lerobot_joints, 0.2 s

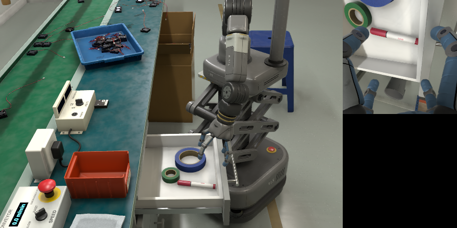R joints -39 55 90 -36 30 -17, 423 239 132, 31 -13 -94, 8 99 -11, 105, tips 0 -59 123, 59 0 124, 0 59 123, -59 0 123. Torso joints 42. Camera 1188 904 954, -56 -63 -55, -73 69 -5
{"j1.pos": -38.9, "j2.pos": 55.1, "j3.pos": 90.3, "j4.pos": -35.9, "j5.pos": 29.8, "j6.pos": -16.6, "grip.pos": 83, "thumb_x.pos": 0.0, "thumb_y.pos": -59.4, "thumb_z.pos": 123.3, "index_x.pos": 59.3, "index_y.pos": 0.0, "index_z.pos": 123.7, "middle_x.pos": 0.0, "middle_y.pos": 58.7, "middle_z.pos": 123.5, "ring_x.pos": -58.7, "ring_y.pos": 0.0, "ring_z.pos": 123.5, "t1.pos": 42.2}

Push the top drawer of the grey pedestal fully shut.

{"j1.pos": -48.5, "j2.pos": 57.8, "j3.pos": 86.5, "j4.pos": -38.3, "j5.pos": 39.7, "j6.pos": -8.6, "grip.pos": 83, "thumb_x.pos": 0.0, "thumb_y.pos": -59.4, "thumb_z.pos": 123.2, "index_x.pos": 58.9, "index_y.pos": 0.0, "index_z.pos": 123.8, "middle_x.pos": 0.0, "middle_y.pos": 58.9, "middle_z.pos": 123.4, "ring_x.pos": -58.9, "ring_y.pos": 0.0, "ring_z.pos": 123.4, "t1.pos": 42.2}
